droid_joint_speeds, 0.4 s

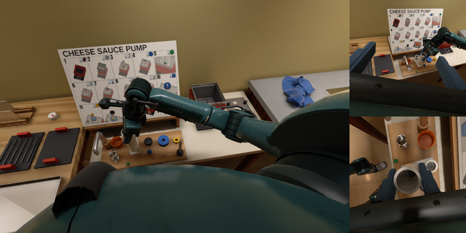R joints 39 18 -52 100 -129 87 -21, 434 5 161, 7 38 -92, 98 -20 0, 39. L joints 14 52 58 142 -70 98 7, 292 295 532, 72 -56 -40, -63 -78 -6, 110. Torso joints 481. Base. Head -25 52. Camera 97 -32 642, 56 -26 -79, -42 -91 0

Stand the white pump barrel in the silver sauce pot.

[0.00, -0.02, 0.18, 0.37, -0.23, 0.35, 0.82, 0.73, 0.00, 0.00, 0.00, 0.00, 0.00, 0.00, 0.00, 0.00, 0.000, 0.000, 0.000, 0.000, 0.00, 0.00]
